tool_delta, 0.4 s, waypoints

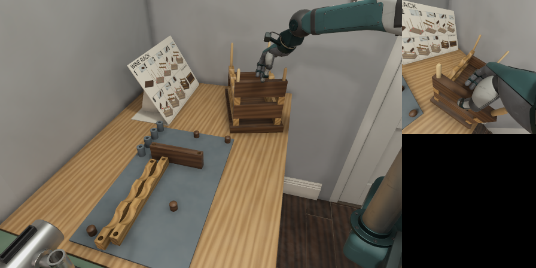R 210 401 882, -29 95 -11, -6 10 99, 37, tips 16 21 124, 21 72 125, 4 72 125. Base. Camera 1403, -2 60 80, 100 3 0

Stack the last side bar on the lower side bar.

R525492420500500500501t500499500i500499500m500500500 B500500500
